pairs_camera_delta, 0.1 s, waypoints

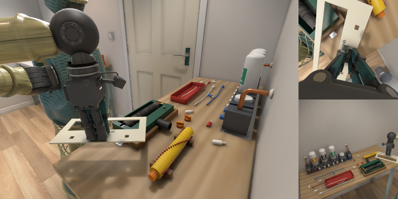R -135 82 377, 4 91 41, -1 41 -91, 11. Camera 335, -3 -91 -41

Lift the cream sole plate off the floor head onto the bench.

position x=-21 y=+22 z=-17 rotation rx=+0.0 ry=+4.7 rz=+2.7 grip=-11
